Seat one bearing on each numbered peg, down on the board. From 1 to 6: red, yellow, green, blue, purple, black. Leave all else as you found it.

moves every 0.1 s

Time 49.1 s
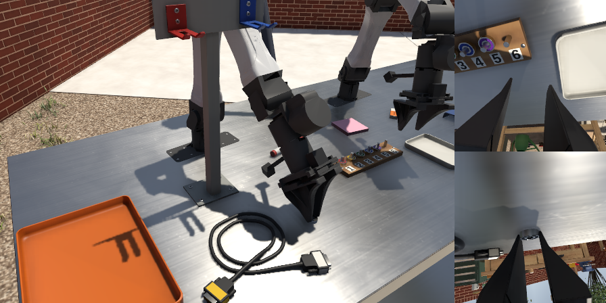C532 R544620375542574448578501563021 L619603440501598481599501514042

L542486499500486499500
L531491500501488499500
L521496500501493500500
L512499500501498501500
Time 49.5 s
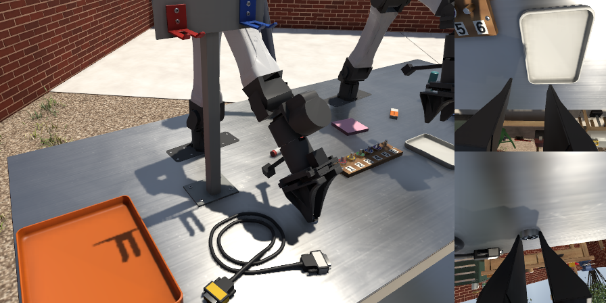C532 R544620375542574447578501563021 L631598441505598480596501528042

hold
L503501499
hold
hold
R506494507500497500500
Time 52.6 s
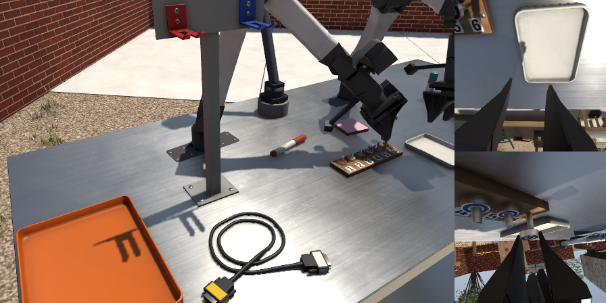C532 R605610444574567496505500600021 L632598441505598481596501528042

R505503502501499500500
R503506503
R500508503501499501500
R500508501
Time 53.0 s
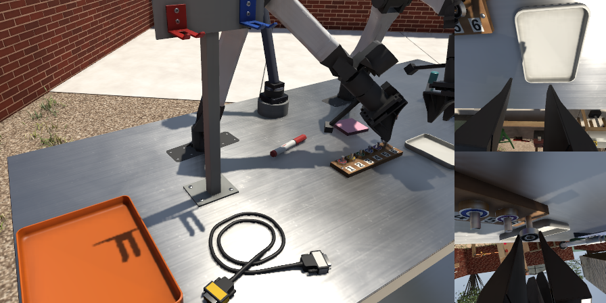C532 R605612444574568497505499600021 L632598441505598481596501528042

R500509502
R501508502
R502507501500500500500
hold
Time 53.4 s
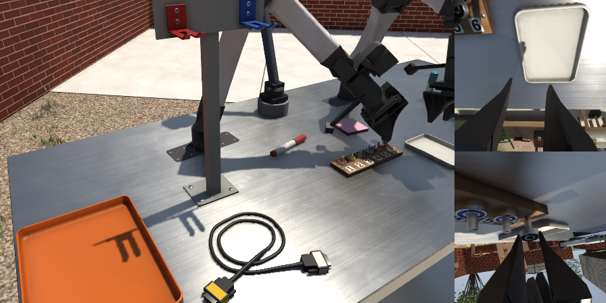C532 R606612444574567497504499600021 L632598441505598481596501528042

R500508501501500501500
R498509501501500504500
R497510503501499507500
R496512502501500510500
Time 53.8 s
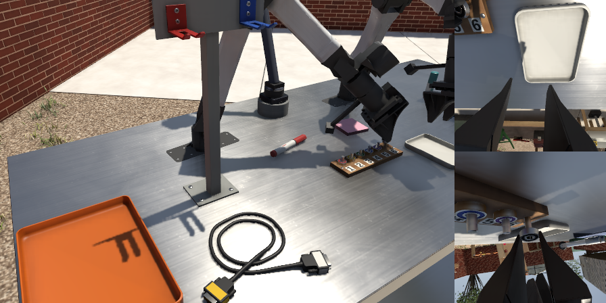C532 R606612444573568497504499600021 L632598441505598481596501528042

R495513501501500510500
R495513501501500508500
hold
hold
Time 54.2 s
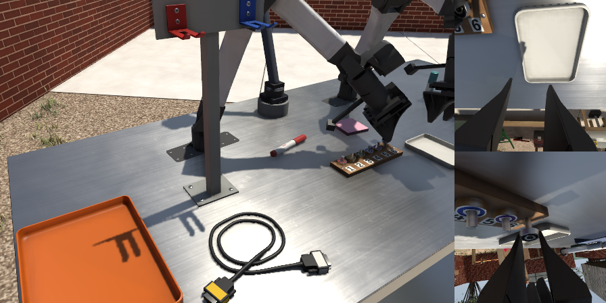C532 R606612444569572497504499600021 L632598441505598481596501528042

R496512502501500509500
R496510502501500514500
R496509502501500516500
R496508502501500515500
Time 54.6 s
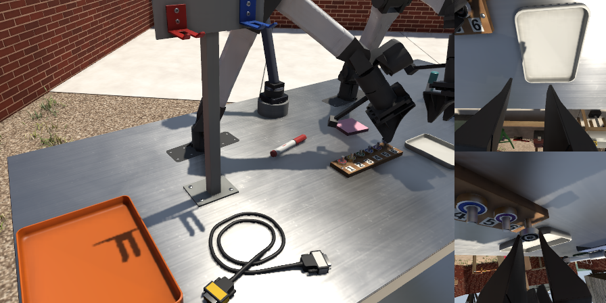C532 R606613444562579498504500600021 L632598441505598481596501528042

R496509502501500513500
R496511502500500511500
R496510502500500508500
hold
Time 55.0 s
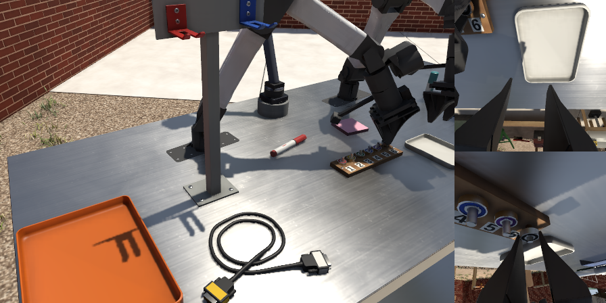C532 R606615444553585498504500600021 L632598441505598481596501528042

hold
R497508501
R497510501
R497512501501500503500
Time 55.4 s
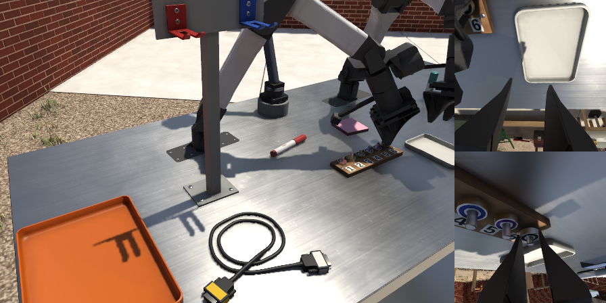C532 R606616444552585498504500600021 L632598441505598481596501529042

R497512501
R497513502
R497513501501500502500
R497513501
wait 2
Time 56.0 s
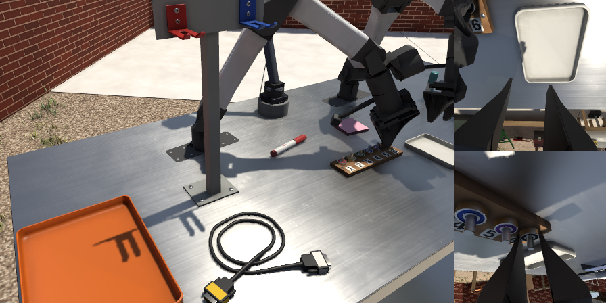C532 R606617444552586498505500600021 L632598441505598481596501529042

R497513501501500502510
R497514501501500502508
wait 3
R496513501
hold
hold
R498492500501500500500
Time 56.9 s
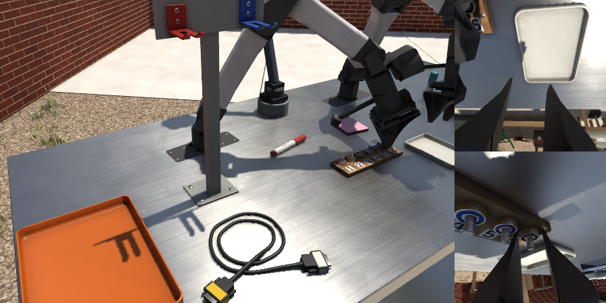C532 R606617444552585498505500600029 L632598441505598481596501529042

R499471499500500498500
R494454497
R491442493500499496540
R485441489500499496540
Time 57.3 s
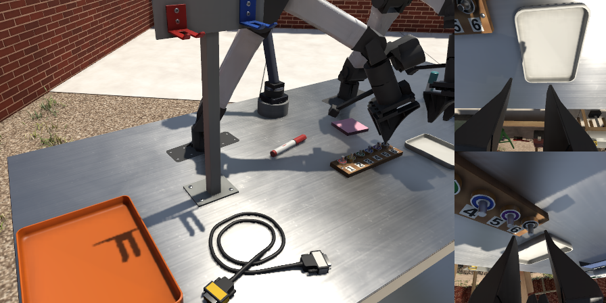C532 R603608443550587498504499600044 L632598441505598481596501529042

R480449487500500496531
R481463488
R485475491
R487485494
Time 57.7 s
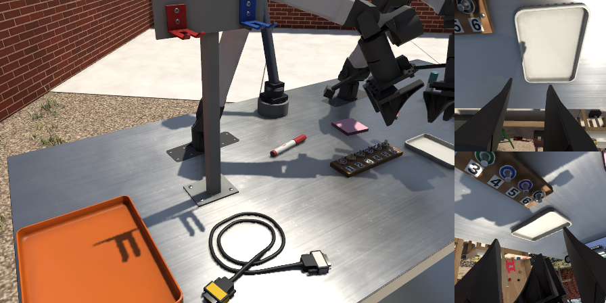C532 R597594439553585498505500600075 L632598441505598481596501529042

R489491496
R492494498
hold
hold
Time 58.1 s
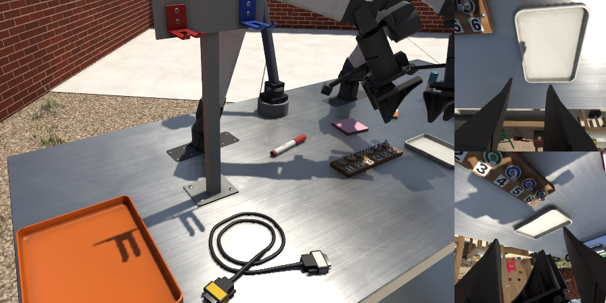C532 R595592438553585498505500600075 L632598441505598481596501529042

hold
hold
hold
hold
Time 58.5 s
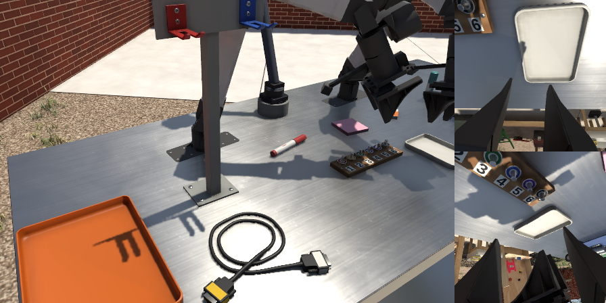C532 R595592438553585498505500600075 L632598441505598481596501529042

hold
hold
hold
hold
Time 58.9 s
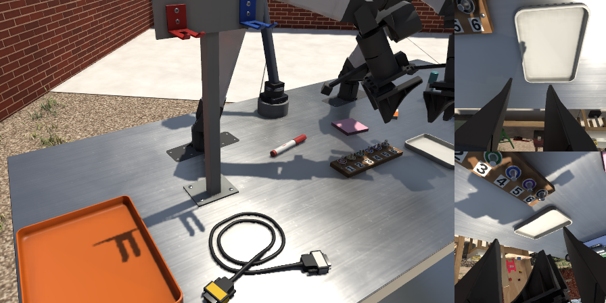C532 R595592438553585498505500600075 L632598441505598481596501529042

done
